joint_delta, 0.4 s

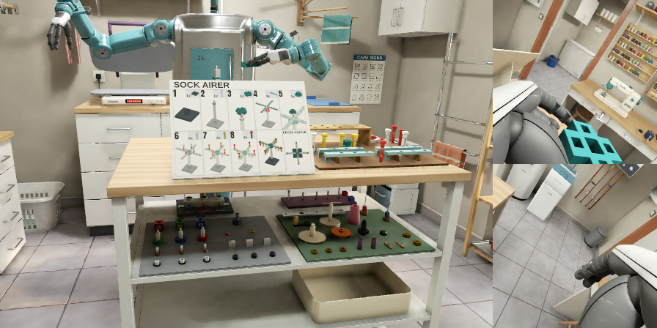R joints 13 71 32 98 74 -96 -2, 389 -551 1241, 0 0 -100, 100 0 0, 96, tips 15 -12 123, 21 106 124, 4 106 125. L joints 19 57 -9 107 125 -66 18, 382 209 1196, -43 -85 -32, -90 44 3, 47, tips 15 -3 125, 15 -86 125, 6 -44 63. Torso joints 428. Base. Camera 1887 277 1208, -96 -6 -27, -7 100 2

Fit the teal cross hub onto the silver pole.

R500500503501501498500500 L773281307352465340516485t500483500i501516500m500500500 T499 B500500500
